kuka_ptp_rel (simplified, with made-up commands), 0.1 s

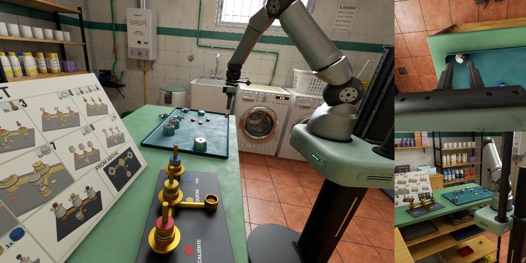R joints 20 40 -40 108 36 45 -69, 356 -381 939, 0 0 -100, 18 98 0, 27. Torso joints 573. Base. Camera 578 654 1210, -5 -92 -39, -100 2 8

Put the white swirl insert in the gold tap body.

PTP_REL {A1 0.82, A2 0.97, A3 1.22, A4 0.17, A5 0.77, A6 -1.41, A7 -0.99}
